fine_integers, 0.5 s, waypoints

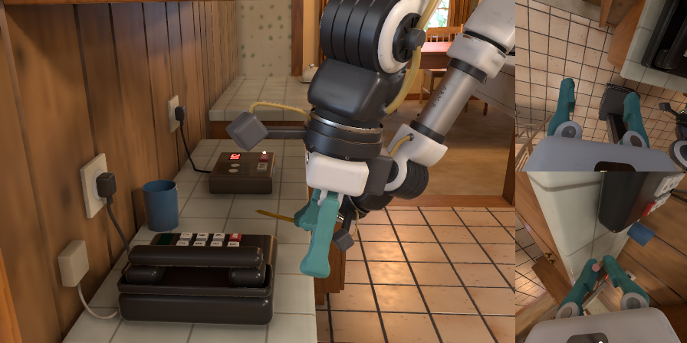R 481 42 838, 70 -40 -59, 71 40 58, 5. L 480 389 986, 21 0 -98, 0 -100 0, 72. Camera 498 788 1198, 8 -94 -34, -100 -8 -2
48123,4164,83795,13469,17444,1566,549,48016,38872,98617,-31228,13,-3292,7200

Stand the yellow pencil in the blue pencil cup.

59716,598,95861,18879,17365,6351,309,48053,38824,98587,-31227,14,-3284,7200
